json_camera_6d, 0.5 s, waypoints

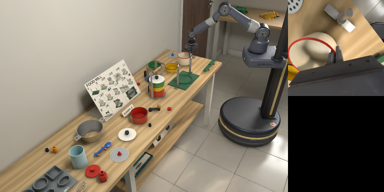R 441 -376 2399, 6 81 58, 93 -26 27, 3. Base. Camera 1182, -5 -81 -59
{"arm": {"position": [0.441, -0.376, 2.399], "rotation": [-0.374, -0.523, 0.766, 0.925, -0.262, 0.273], "gripper": 0.003}, "base": [0.000, 0.000, 0.000]}

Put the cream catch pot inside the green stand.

{"arm": {"position": [0.435, -0.479, 2.326], "rotation": [-0.367, -0.526, 0.768, 0.929, -0.257, 0.267], "gripper": 0.000}, "base": [0.000, 0.000, 0.000]}
